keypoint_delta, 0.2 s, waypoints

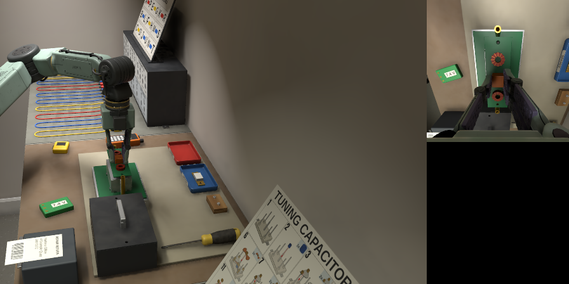R -219 617 1098, 0 100 0, 95 0 32, 21. Base. Camera 750, 3 45 89, 100 -7 0

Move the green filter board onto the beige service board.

R500496500520500507480500493 B500500500
